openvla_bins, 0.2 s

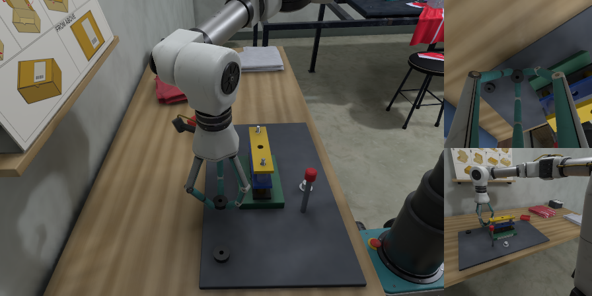R -4 111 624, 5 77 64, 88 -33 34, 25, tips 0 -19 199, 16 9 198, -17 9 199. Camera 542, -4 -77 -64

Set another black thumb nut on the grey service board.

129 136 135 130 162 156 16 128 128 128 128 128 128 128 128 128
